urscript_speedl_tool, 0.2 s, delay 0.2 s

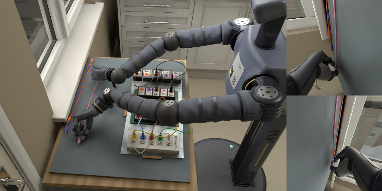R -222 946 1094, -4 53 85, -100 0 -5, 0, tips 14 38 124, 17 59 127, 6 44 67, -9 40 59, -21 39 54. L -263 946 680, -13 53 -84, 99 0 -16, 0, tips 14 -38 125, 18 -59 127, 6 -44 66, -9 -41 58, -21 -40 53. Base. Camera 977, 0 71 70, 100 -1 0

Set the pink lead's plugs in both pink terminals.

speedl(in_tool([0.000, 0.000, 0.000, 0.00, 0.00, 0.00]), a=5) # right
rq_move(255) # right
set_thumb([0.000, 0.008, -0.003]) # right
set_index([0.000, 0.000, 0.000]) # right
set_middle([0.000, 0.000, -0.005]) # right
set_ring([-0.002, 0.006, -0.003]) # right
set_little([0.000, 0.000, 0.000]) # right
speedl(in_tool([0.000, 0.000, 0.000, 0.00, 0.00, 0.00]), a=5) # left
rq_move(255) # left
set_thumb([0.000, 0.009, 0.005]) # left
set_index([-0.001, -0.012, 0.005]) # left
set_middle([0.000, 0.000, 0.000]) # left
set_ring([-0.002, -0.005, 0.001]) # left
set_little([0.000, 0.000, 0.000]) # left
set_base([0.000, 0.000, 0.00])
